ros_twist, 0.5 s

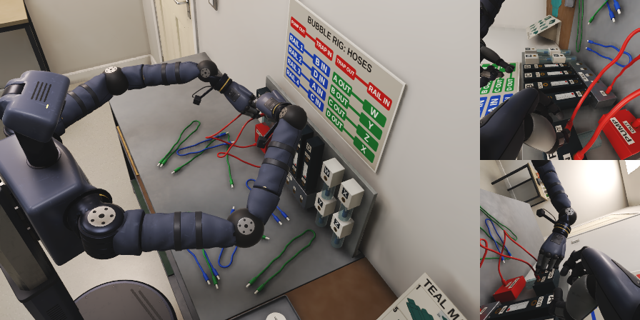R 671 -164 327, 51 32 -80, -6 94 34, 12, tips 17 28 106, 17 66 108, 6 44 74, -10 40 66, -21 39 59. L 731 -43 233, 70 -20 -68, 28 96 0, 8, tips 15 -30 124, 16 -64 125, 6 -43 74, -10 -41 66, -21 -39 59. Base. Camera -78 -871 1157, 47 53 -71, 75 -66 0

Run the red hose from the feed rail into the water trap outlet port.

right_twist: {linear: {x: 0.000, y: 0.000, z: 0.000}, angular: {x: 0.00, y: 0.00, z: 0.00}}
right_gripper: {position: 0.012}
right_thumb: {thumb_x: 0.000, thumb_y: 0.000, thumb_z: 0.000}
right_index: {index_x: 0.000, index_y: 0.000, index_z: 0.000}
right_middle: {middle_x: 0.000, middle_y: 0.000, middle_z: 0.000}
right_ring: {ring_x: 0.000, ring_y: 0.000, ring_z: 0.000}
right_little: {little_x: 0.000, little_y: 0.000, little_z: 0.000}
left_twist: {linear: {x: 0.004, y: -0.003, z: -0.033}, angular: {x: 0.00, y: 0.00, z: 0.00}}
left_gripper: {position: 0.000}
left_thumb: {thumb_x: 0.002, thumb_y: -0.009, thumb_z: 0.000}
left_index: {index_x: 0.001, index_y: 0.008, index_z: 0.000}
left_middle: {middle_x: 0.001, middle_y: 0.000, middle_z: -0.004}
left_ring: {ring_x: 0.000, ring_y: 0.000, ring_z: -0.005}
left_little: {little_x: 0.000, little_y: 0.001, little_z: -0.004}
cmd_vel: {linear: {x: 0.000, y: 0.000}, angular: {z: 0.000}}
